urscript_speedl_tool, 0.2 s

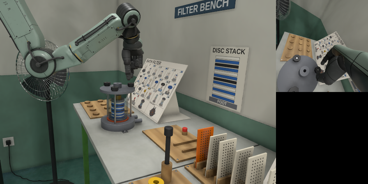R -33 138 903, 0 100 -1, 18 1 98, 21, tips 19 28 148, 20 84 150, 8 52 89, -14 48 79. Base. Camera 353, 0 23 97, 100 -1 0

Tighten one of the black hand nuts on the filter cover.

speedl(in_tool([-0.011, 0.025, 0.062, -0.03, -0.02, -0.54]), a=5)
rq_move(210)
set_thumb([0.000, 0.000, 0.000])
set_index([0.000, 0.000, 0.000])
set_middle([0.000, 0.000, 0.000])
set_ring([0.000, 0.000, 0.000])
set_base([0.000, 0.000, 0.00])
